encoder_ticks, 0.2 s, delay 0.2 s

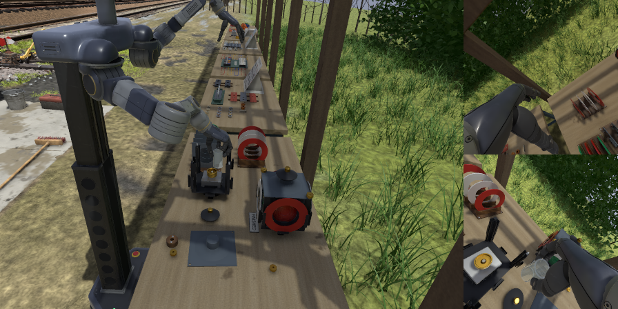R joints 35 80 -111 116 32 -67 83, 428 -55 262, 1 0 -100, 97 26 1, 32, tips 15 21 124, 24 69 125, 6 69 125, -11 43 56, -22 42 51. L joints 83 102 -51 68 94 -94 -9, 446 518 617, 0 0 -100, -100 0 0, 96, tips 15 12 123, 21 -106 124, 4 -106 125, -13 -107 122, -28 -104 102. Torso joints 819. Base. Camera 480 -1100 841, 0 87 -48, 100 2 5
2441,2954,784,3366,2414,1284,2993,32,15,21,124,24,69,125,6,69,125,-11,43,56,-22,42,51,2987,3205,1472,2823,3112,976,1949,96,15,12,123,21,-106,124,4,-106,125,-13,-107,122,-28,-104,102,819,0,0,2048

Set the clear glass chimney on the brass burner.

2259,2929,820,3308,2427,1263,2978,18,17,36,121,23,61,124,6,62,123,-11,43,55,-22,42,51,2987,3204,1472,2824,3112,977,1950,96,15,12,123,21,-106,124,4,-106,125,-13,-107,122,-28,-104,102,819,0,0,2048
